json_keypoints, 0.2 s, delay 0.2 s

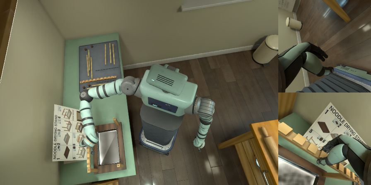R 460 -413 1029, -3 8 -100, 34 -94 -8, 17, tips 9 23 106, 17 50 105, 3 55 105. L 39 354 555, 5 -40 -92, 79 -55 28, 30, tips 13 -18 104, 17 -61 105, 3 -60 105. Base. Camera 457 67 2300, -36 -21 -91, -37 93 -6
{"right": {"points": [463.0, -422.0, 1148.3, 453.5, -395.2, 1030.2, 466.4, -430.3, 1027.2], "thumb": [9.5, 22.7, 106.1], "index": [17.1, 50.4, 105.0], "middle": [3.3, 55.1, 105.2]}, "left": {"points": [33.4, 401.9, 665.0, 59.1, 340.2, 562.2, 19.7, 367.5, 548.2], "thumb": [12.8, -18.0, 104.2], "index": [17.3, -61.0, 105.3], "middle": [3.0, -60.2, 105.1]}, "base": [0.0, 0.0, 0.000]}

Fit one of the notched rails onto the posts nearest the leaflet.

{"right": {"points": [463.6, -422.3, 1150.0, 452.8, -392.3, 1032.2, 468.0, -433.6, 1028.6], "thumb": [9.2, 20.0, 106.3], "index": [17.1, 54.8, 105.4], "middle": [3.3, 59.8, 105.2]}, "left": {"points": [33.4, 401.7, 665.1, 58.9, 340.2, 562.3, 19.8, 367.3, 548.3], "thumb": [13.0, -18.4, 104.2]}}
